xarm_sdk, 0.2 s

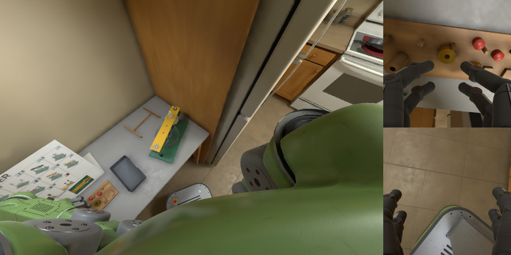R -172 -259 566, -40 -25 -88, -64 76 8, 126, tips 18 -74 147, 18 74 147, -18 74 147, -18 -74 147. L 230 504 908, -19 -15 -97, 62 -78 0, 37, tips 18 26 146, 18 -27 146, -18 -27 147, -18 26 147. Base. Head -20 60. Camera 92 -21 1661, 47 -17 -87, -34 -94 0
right.set_servo_cartesian([-172.3, -259.5, 566.2, 174.9, -27.8, -137.3])
right.set_gripper_position(850)
right.move_thumb(18.4, -73.9, 146.7)
right.move_index(18.4, 73.7, 146.7)
right.move_middle(-18.4, 73.7, 146.7)
right.move_ring(-18.4, -73.7, 146.7)
left.set_servo_cartesian([230.4, 503.5, 907.8, 179.8, 14.0, 38.6])
left.set_gripper_position(250)
left.move_thumb(18.3, 26.3, 146.3)
left.move_index(18.4, -26.8, 146.4)
left.move_middle(-18.4, -26.5, 146.9)
left.move_ring(-18.4, 26.3, 146.6)
base.move(0.0, 0.0, 0.0)
head.move(-20.0, 60.1)

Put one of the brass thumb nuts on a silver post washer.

right.set_servo_cartesian([-172.3, -259.4, 566.1, 174.8, -27.8, -137.3])
right.move_index(18.4, 73.6, 146.7)
right.move_middle(-18.4, 73.6, 146.7)
right.move_ring(-18.4, -73.6, 146.7)
left.set_servo_cartesian([231.3, 503.6, 908.3, 179.8, 13.9, 38.6])
left.move_thumb(18.3, 26.4, 146.3)
left.move_index(18.4, -26.9, 146.3)
left.move_middle(-18.4, -26.0, 146.8)
left.move_ring(-18.4, 26.4, 146.6)
base.move(0.1, -0.1, 0.0)
